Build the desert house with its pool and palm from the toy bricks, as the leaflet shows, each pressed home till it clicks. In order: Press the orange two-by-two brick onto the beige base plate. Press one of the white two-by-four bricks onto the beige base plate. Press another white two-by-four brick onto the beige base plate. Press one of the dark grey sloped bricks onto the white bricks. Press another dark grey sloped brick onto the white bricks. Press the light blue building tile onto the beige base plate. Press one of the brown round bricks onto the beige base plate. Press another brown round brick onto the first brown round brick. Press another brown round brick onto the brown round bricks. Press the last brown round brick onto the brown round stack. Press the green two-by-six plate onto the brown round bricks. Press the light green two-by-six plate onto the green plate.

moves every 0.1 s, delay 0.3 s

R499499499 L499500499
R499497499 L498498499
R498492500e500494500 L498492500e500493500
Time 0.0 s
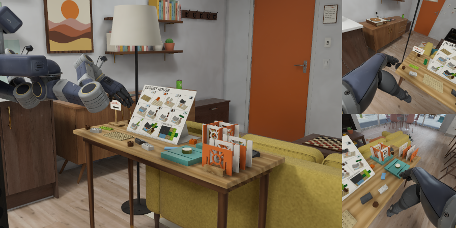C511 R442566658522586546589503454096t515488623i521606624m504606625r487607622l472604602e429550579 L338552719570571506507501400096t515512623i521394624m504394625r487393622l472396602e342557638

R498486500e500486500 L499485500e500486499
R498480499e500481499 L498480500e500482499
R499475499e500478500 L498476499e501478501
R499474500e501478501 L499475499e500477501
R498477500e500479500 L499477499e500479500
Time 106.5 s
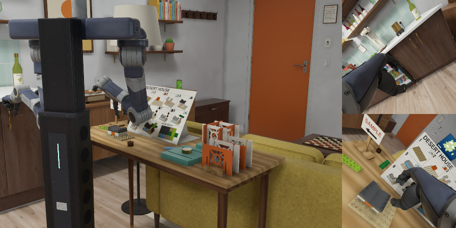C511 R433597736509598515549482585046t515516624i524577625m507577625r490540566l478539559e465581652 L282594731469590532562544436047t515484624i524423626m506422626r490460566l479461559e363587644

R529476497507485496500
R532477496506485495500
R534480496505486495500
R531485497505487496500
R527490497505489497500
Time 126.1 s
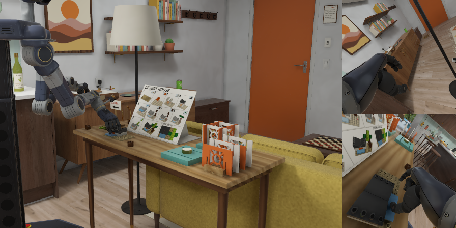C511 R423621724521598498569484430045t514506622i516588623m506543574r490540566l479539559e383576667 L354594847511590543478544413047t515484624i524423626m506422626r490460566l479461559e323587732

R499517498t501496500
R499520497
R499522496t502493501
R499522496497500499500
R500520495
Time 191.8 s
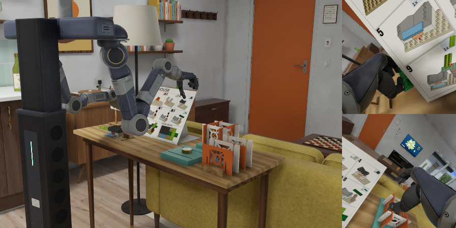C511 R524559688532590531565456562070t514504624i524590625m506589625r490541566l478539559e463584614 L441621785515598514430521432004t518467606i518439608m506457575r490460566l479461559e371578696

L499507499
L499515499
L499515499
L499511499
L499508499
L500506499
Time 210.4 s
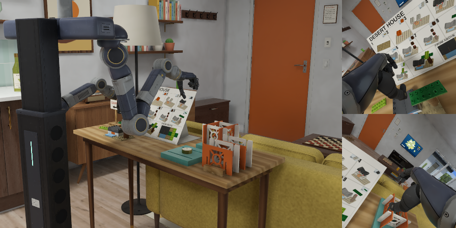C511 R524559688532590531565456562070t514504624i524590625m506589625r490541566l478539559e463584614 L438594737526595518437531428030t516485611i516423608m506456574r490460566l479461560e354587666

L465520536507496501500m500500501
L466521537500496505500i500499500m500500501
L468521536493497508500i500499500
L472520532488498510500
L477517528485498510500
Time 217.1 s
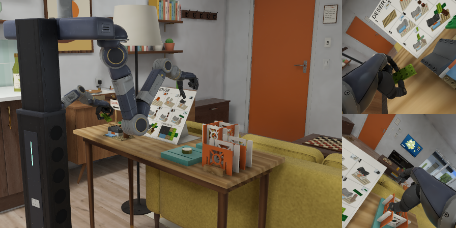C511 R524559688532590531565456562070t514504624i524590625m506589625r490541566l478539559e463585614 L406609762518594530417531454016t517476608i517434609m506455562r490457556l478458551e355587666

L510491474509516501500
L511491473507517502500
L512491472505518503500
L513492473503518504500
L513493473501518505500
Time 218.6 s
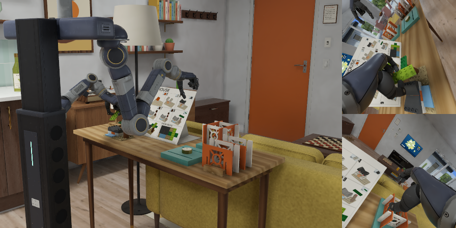C511 R524559688532590531565456562070t514504624i524590625m506589625r490541566l478539559e463585614 L427598723521597516411512543016t516476608i517434609m506455562r490457556l478458551e358587672

L519504495492512512500
L518506499492512511500
L514507503493510509500
L510508505495507507500
L505510503497504504500
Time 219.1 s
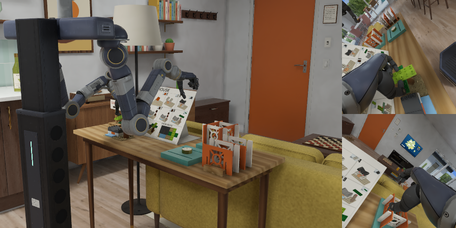C511 R524559688532590531565456562070t514504624i524590625m506589625r490541566l478539559e463585614 L437599718499600498422501562016t516476608i517434609m506455562r490457556l478458551e371582687

L500510500
L498507499
hold
L499500500
hold
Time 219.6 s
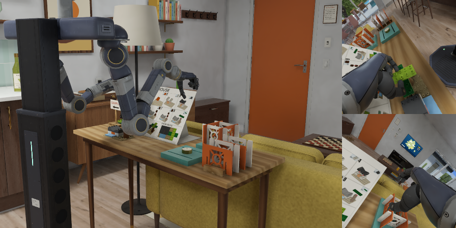C511 R524559688532590531565456562070t515504624i524590625m506589625r490541566l478539559e463585614 L440604719490599491428499570016t516476608i517434609m506455562r490457556l478458551e378577694

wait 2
L498500500498497501500
L497502500496495502500
L498503500
L499503500
L499503500
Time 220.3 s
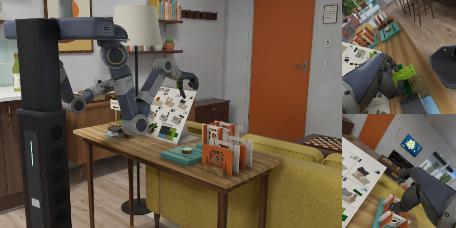C511 R524559688532590531565456562070t514504624i524590625m506589625r490541566l478539559e463585614 L440605719489599489426499567016t516476608i517434609m506455562r490457556l478458551e378577694

L499503499
L499503499
L499503499
hold
hold
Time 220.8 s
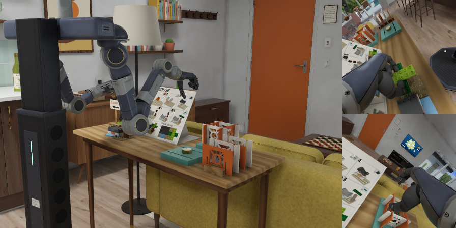C511 R524559688532590531565456562070t514504624i524590625m506589625r490541566l478539559e463585614 L440607719489599487425500566016t516476608i517434609m506455562r490457556l478458551e377577694

L499501499t499497499i501507498
L499500499t500500501i500501500
Lt500502500i500499500
L499500499499500500500t500503500i500497500
Lt499504500i499496500
L499497500500500500500t500500499i500499500
L499486500t499507500i499489499m500501503r500502502l500501501
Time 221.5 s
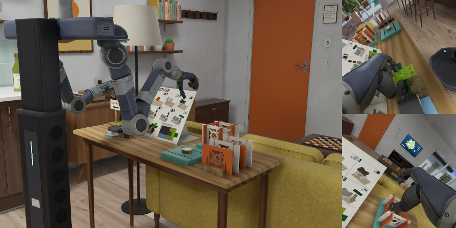C511 R524559688532590531565456562070t514504624i524590625m506589625r490541566l478539559e463585614 L440607719489599487425500566018t516477608i517433609m506455562r490457556l478458551e377577694

L500476499t498512508i498482508m500501506r500501504l501503503
L503479495500500498500t499516515i498482516m500500507r500502507l501502505
L507487491501501496500t500512514m500500506l500501503
L509493489501501494500t501505508m500500506r500500504l500500502
L510496489501501494500t502502503i500499502r500500502l500500502
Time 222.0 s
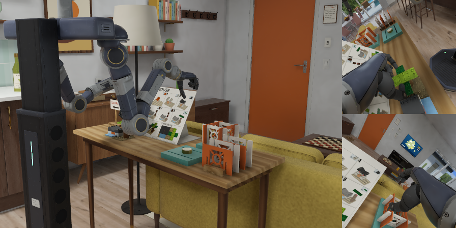C511 R524559688532590531565456562070t514504624i524590625m506589625r490541566l478539559e463585614 L440601719489599487425500566036t515488613i515417615m506456567r490458559l479460553e378576695

L509498490501501494500r500500502
L507500491501501495500
L505501493500500497500t499501500r500500502l501500502
L503502496500500498500r500501501
L500504498t499500500
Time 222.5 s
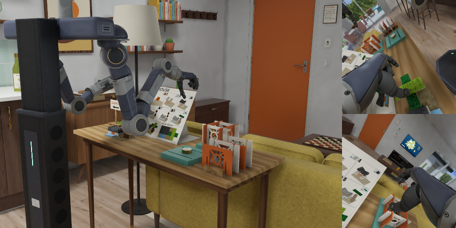C511 R524559688532590531565456562070t514504624i524590625m506589625r490541566l478539559e463585614 L446598714499599489427507568049t516497624i514409625m506456574r490459565l478461558e379577692

L499505499
L499505499
L499505500
L499507500
L498508500
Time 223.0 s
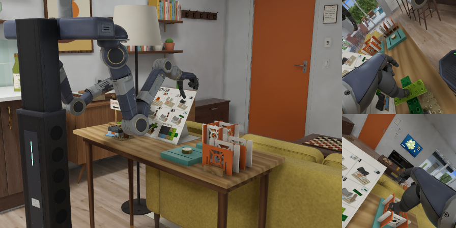C511 R524559688532590531565456562070t515504624i524590625m506589625r490541566l478539559e463585614 L447599713501599489427508568050t516498624i514409625m506456574r490460566l479461559e378578691

L498509499t498498500
L498511499
L498511500t497498501
L497513500t497497501
hold
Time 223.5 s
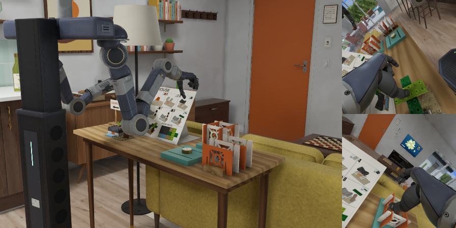C511 R524559687532590531565456562070t514504624i524590625m506589625r490541566l478539559e463584614 L447601713500600491427507568051t516499624i514409625m506456574r490460566l479461559e378578691

Lt496497500
L497510500
L497506499t495497500
L498503499
L498501499
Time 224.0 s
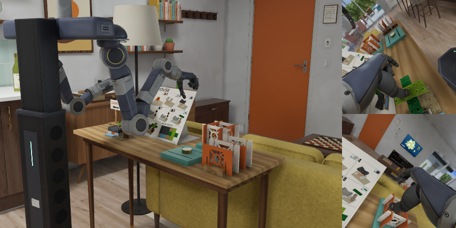C511 R524559687532590531565456562070t514504624i524590625m506589625r490541566l478539559e463584614 L447601713499600492427505568050t517498624i514409625m506456574r490460566l479461559e378578691

L498498499
L498494499t496497500
L499488500t500499500
L499485500t502501500
L499490499t503502500
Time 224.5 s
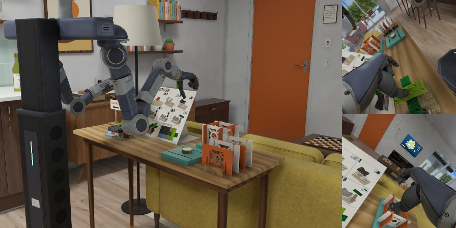C511 R524559688532590531565456562070t515504624i524590625m506589625r490541566l478539559e463585615 L447600713500599490427507568048t512496624i514409625m506456574r490460566l479461559e378578691

hold
hold
hold
L497498501502498498500
L495495503504495496500
L493493504505492494500
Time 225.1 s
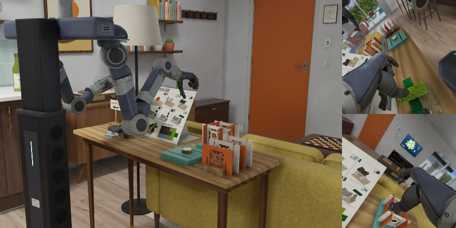C511 R524559688532590531565456562070t514504624i524590625m506589625r490541566l478539559e463585614 L447596713501599489427508568049t515497624i514409625m506456574r490460566l479461559e379577692

L492493506506490493500
L491493508507488492500
L490492509507487491500
L489492509507487490500
L489492509506487490500
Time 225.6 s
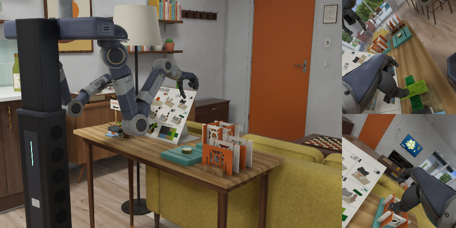C511 R524559688532590531565456562070t514504624i524590625m506589625r490541566l478539559e463585614 L445593715510599497421510560049t515497624i514409625m506456574r490460566l479461559e374580688

L489493510505486491500
L488493511505485491500
L488493512504485491500
L488493513503485491500
L487493514502485492500
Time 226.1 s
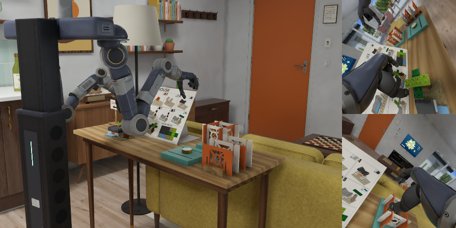C511 R524559688532590531565456562070t514504624i524590625m506589625r490541566l478539559e463585614 L441589721526596513410519540049t515497624i514409625m506456574r490460566l479461559e365585678

L486493514502485492500
L487493514500484493500
L487494515499484493500
L487494516499484494500
L487494516498483495500
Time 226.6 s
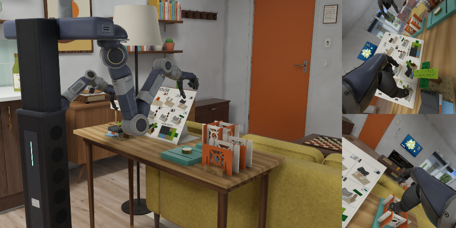C511 R524559688532590531565456562070t514504624i524590625m506589625r490541566l478539559e463585614 L434585729535590527406532514049t515497624i514409625m506456574r490460566l479461559e357587668

L487493516496483496500
L486494516496483496500
L486494517496483496500
L487494517495484497500
L487494517495484497500
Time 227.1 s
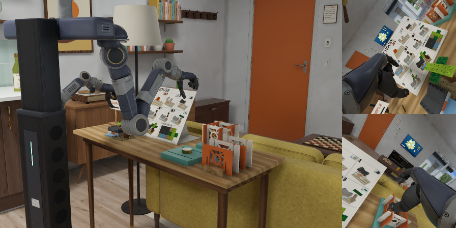C511 R524559688532590531565456562070t514504624i524590625m506589625r490541566l478539559e463585615 L428582738534588534411541483049t515497624i514409625m506456574r490460566l479461559e353587663

L487495517495483497500
L487495517496483497500
L487495517496483497500
L487496516496483497500
L487497516496484496500
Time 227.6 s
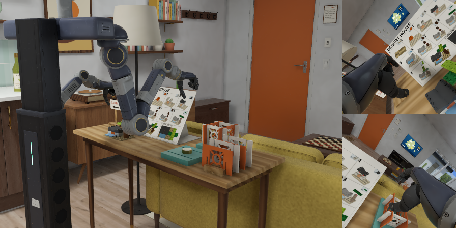C511 R524559688532590531565456562070t514504624i524590625m506589625r490541566l478539559e463585614 L420579748528589536424544452049t515497624i514409625m506456574r490460566l479461559e353587663

L488497515497486496500
L489498512498488496500
L492499508499491497500
L495500505499494498500
L497500503
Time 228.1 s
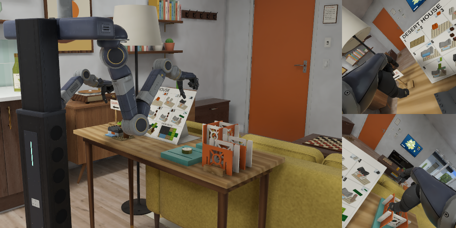C511 R524559688532590531565456562070t514504624i524590625m506589625r490541566l478539559e463585614 L414577757523590537445544429049t515497624i514409625m506456574r490460566l479461559e355587666

hold
L499499499
hold
hold
hold
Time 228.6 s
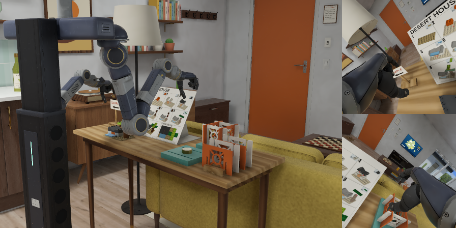C511 R524559688532590531565456562070t514504624i524590625m506589625r490541566l478539559e463585614 L411577760523590538453544423049t515497624i514409625m506456574r490460566l479461559e356587666

hold
hold
hold
hold
hold
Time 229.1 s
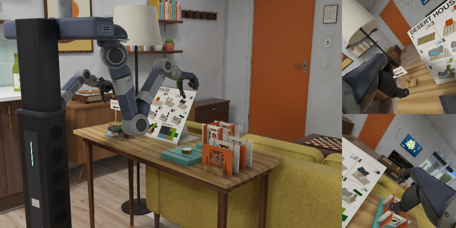C511 R524559688532590531565456562070t514504624i524590625m506589625r490541566l478539559e463585614 L411577760523590538453544423049t515497624i514409625m506456574r490460566l479461559e356587666

hold
